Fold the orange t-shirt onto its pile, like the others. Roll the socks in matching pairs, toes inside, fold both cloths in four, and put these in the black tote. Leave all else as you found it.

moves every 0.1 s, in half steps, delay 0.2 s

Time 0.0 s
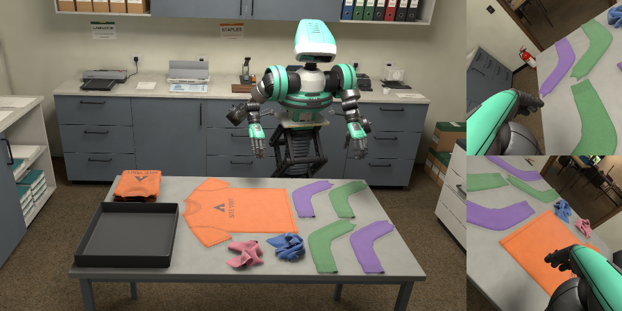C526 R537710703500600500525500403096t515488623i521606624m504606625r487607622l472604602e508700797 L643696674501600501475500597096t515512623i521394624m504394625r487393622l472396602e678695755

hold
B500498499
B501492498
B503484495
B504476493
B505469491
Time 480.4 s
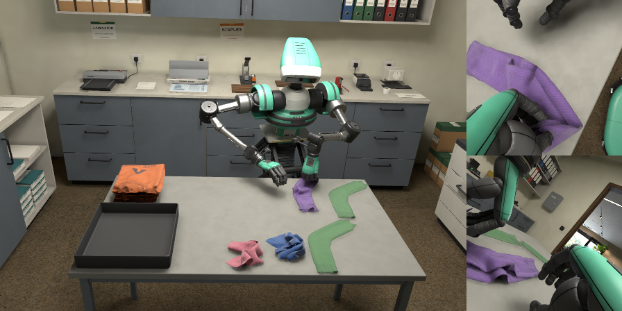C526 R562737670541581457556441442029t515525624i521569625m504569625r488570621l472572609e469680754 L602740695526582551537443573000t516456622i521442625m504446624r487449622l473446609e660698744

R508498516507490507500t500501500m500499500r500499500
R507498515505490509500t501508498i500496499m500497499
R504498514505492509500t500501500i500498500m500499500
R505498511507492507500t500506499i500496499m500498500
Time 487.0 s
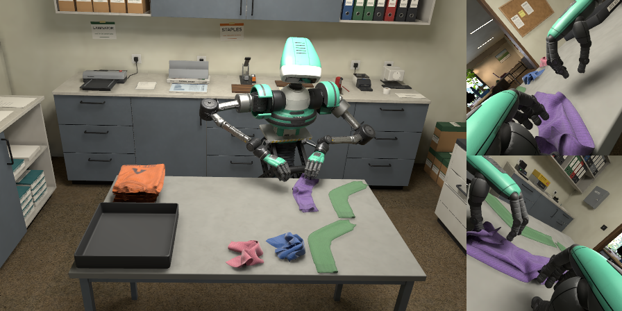C526 R567737682532593480577462449020t515529624i521565625m504565625r488565621l472568610e470676753 L602742695479589459541546579048t515485625i521422625m504422625r487422622l472420609e693717781

L503502505t500496500i500502500m500502500r500505500l500504500
L503502505497500502500t501490498i500506499m500504499r500504500l500504500
L503500505496500500500t500497500i500504500m500504500r500502500l500503500
L501502506494500501500t500493499i500504500m500503500r500503500l500503500
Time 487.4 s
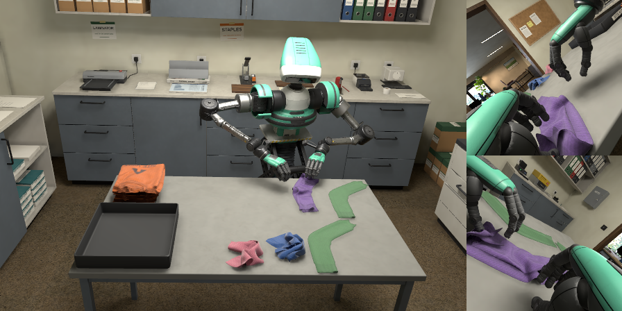C526 R567737682532593480577462449020t515529624i521565625m504565625r488565621l472568610e470676753 L602742696476586455540551577038t515478624i521426625m504425625r487428622l472425609e694719784

L501502506495500503500t500502501i500500501r500502500
L503502505497500502500t500501500r500504500l500504500
L502500503503500498500t501489498i500507499m500504499r500504500l500504500
L500500500513500494500t502477493i500513497m500507498e505482474
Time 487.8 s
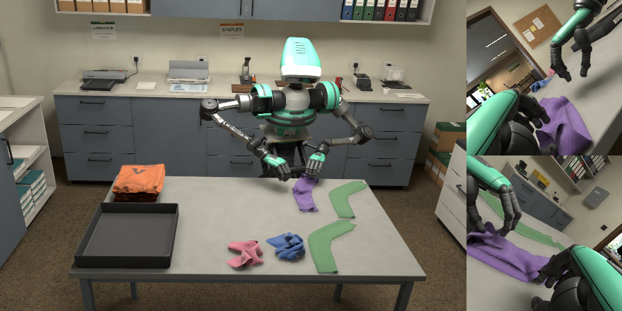C526 R567737682532593480577462449020t515529624i521565625m504565625r488565621l472568610e470676753 L603742697475584452539554575032t515475624i521428626m504428625r487431622l472429609e694720787

L499500498518500491500t503472490i500516496m500509498r500502500l500503500
L498502497520500490500t502481493m500508499r500503500l500504500
L498502497522500489500t500495499r500504500l500504500
L499502498522500489500t499502502i500503500r500505500l500504500
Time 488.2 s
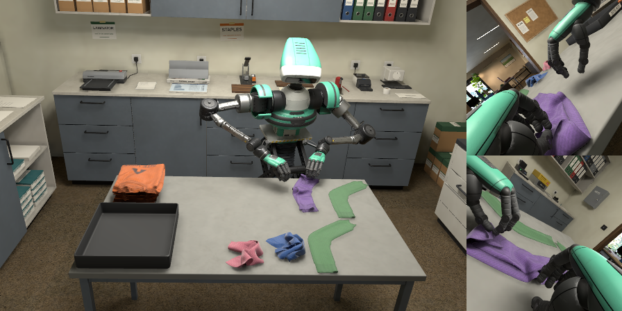C526 R567737682532593480577462449020t515529624i521565625m504565625r488565621l472568610e470676753 L603743698479589460541545579000t517452617i521442623m504436623r487434622l472432609e695717783

L499500498523500488500t499505503i500501500r500505500l500504500
L498500497525500487500t499506503i500500501m500500501
L498500497525500487500t499508503i500499501m500499501r500501500l500501500
L498502497525500487500t499511503i500496501m500498501r500497500l500497500
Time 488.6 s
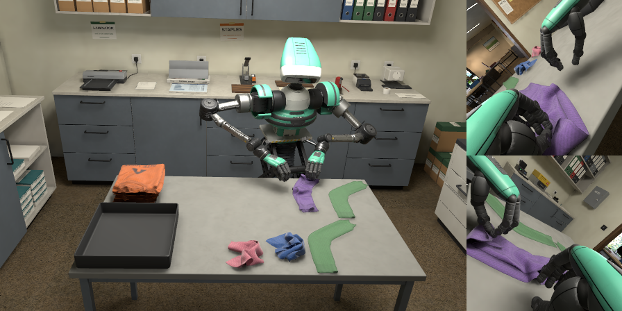C526 R567737682532593479577462449020t515529624i521565625m504565625r488565621l472568610e470676753 L603743698487596476544527586000t516454620i521442623m504439623r487440622l472438609e693713775

L498502497527500486500t499512503i500495501m500497501r500495500l501495500
L498502497528500485500t499510502
L498502497528500485500
L497502495528500485500t500503501i500498501r500499500l500499500
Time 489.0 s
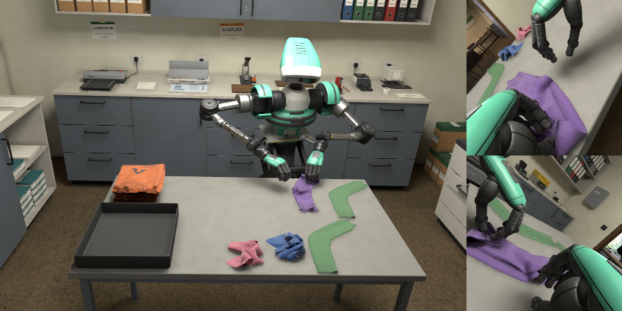C526 R567737682532593479577462449020t515529624i521565625m504565625r488565621l472568610e470676753 L603744697499600498546503589016t515468624i521437625m504437625r487436622l473434609e687708764

L498500497527500486500m500499500r500499500
L498498497525500487500t500501500i500498500m500498500r500498500l500499500
L499496498522500489500l500499500
L499496498522500489500t500502500i500498500m500498500r500498500l500498500
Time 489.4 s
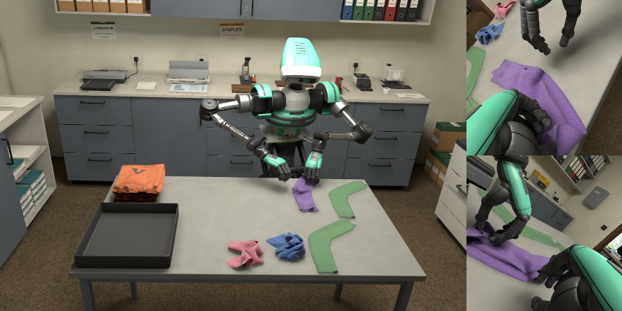C526 R567737682532593480577462449020t515529624i521565625m504565625r488565621l472568610e470676753 L603744697508598516545482588020t515471624i521435626m504436625r487435622l473433609e682705758

L499496498520500490500i500499500
L498498497520500490500t500503500i500498500m500498500r500498500l500497500
L499498498517500490500l500498500
L499498498515500491500t501503500i500498500m500498500r500498500l500497500
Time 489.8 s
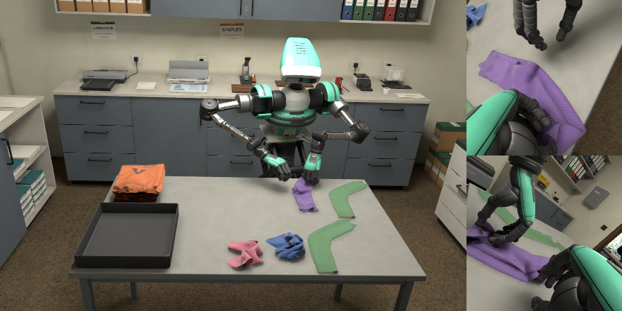C526 R567737682532593479577462449020t515529624i521565625m504565625r488565621l472568610e470676753 L603744698515594531543465584024t514473624i521434625m504434625r487433622l473431609e676702752

L499498498516500492500i500498500e477482481
L499498498515500493500t500503500i500497500m500497500r500497500l500497500
L501498502502500499500i500497500m500497500
L504498507490500504500t500502500m500497500r500497500l500498500
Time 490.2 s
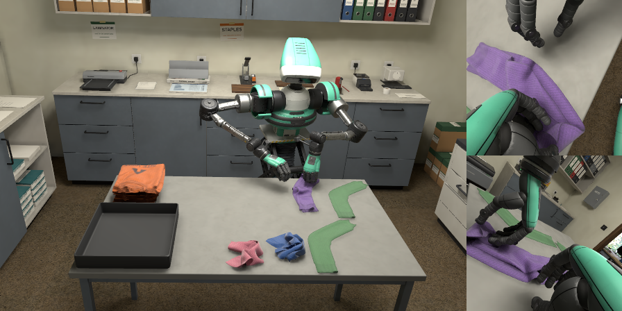C526 R567737682532593480577462449020t515529624i521565625m504565625r488565621l472568610e470676753 L603743698521588543540452578029t515475624i521431625m504431625r487431622l473428609e670699748

L506498510487500506500t500503500i500497500m500497500r500497500l500497500
L505498509488500507500
L504500507488500507500t500504500i500496500m500496500r500496500l500496500
L502500508490500506500m500498500r500498500l500498500
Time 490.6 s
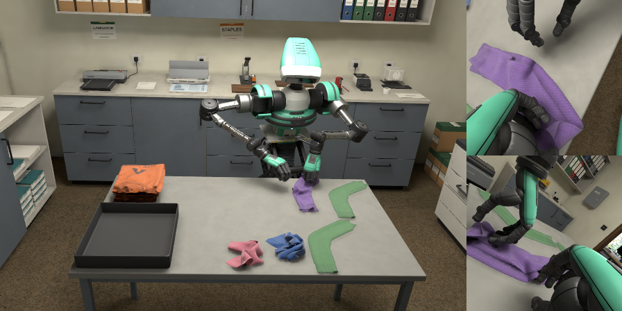C526 R567737682532593479577462449020t515529624i521565625m504565625r488565621l472568610e470676753 L604743699520591538541458581036t515478624i521428625m504427625r487427622l473425609e672699749

L502498508489500505500t500505500i500495500m500495500r500495500l500496500
L504498507489500505500t500503500i500498500m500498500r500498500l500498500
L504502507486500508500
L503506505480500510500t500499500
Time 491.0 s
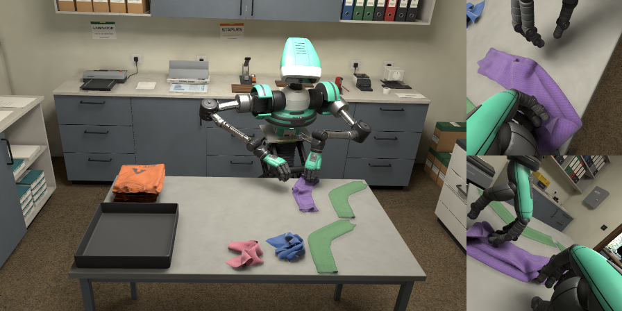C526 R567737682532593480577462449020t515529624i521565625m504565625r488565621l472568610e470676753 L604743700515595529543468584046t515483624i521423625m504423625r487422622l473421610e678701753

L503506505477500512500t500499500
L503506505475500513500r500502500l500501500
L503506505473500514500i500501500m500501500r500501500
L501508506473500514500
